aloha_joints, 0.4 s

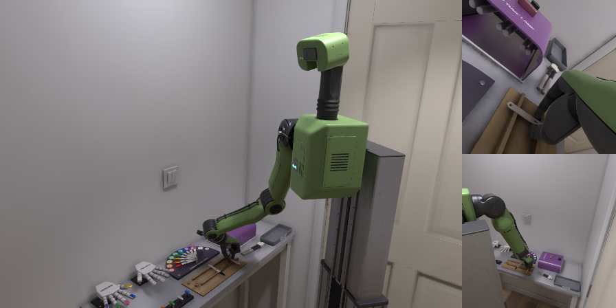R joints -1 22 66 -102 134, 235 -413 26, -15 6 -99, -80 -59 8, 4, tips 15 33 124, 16 60 125, 6 44 74, -10 40 66. Torso joints 919. Base. Camera 563 943 902, -22 -94 -26, -98 22 3
[-0.019, 0.387, 1.157, -1.787, 2.346, 0.05, 0.015, 0.033, 0.124, 0.016, 0.060, 0.125, 0.006, 0.044, 0.074, -0.010, 0.040, 0.066, 0.919, 0.000, 0.000, 0.000]

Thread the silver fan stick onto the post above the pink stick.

[-0.018, 0.387, 1.152, -1.783, 2.346, 0.01, 0.015, 0.037, 0.124, 0.016, 0.057, 0.125, 0.006, 0.044, 0.074, -0.010, 0.040, 0.066, 0.919, 0.000, 0.000, 0.000]
